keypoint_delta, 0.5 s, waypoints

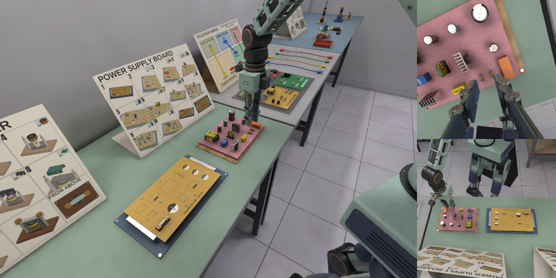R 145 451 671, 3 100 -4, 68 1 74, 29. Base. Camera 528, -2 63 78, 100 3 0

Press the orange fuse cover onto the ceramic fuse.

R529519531497501505487500513 B500500500
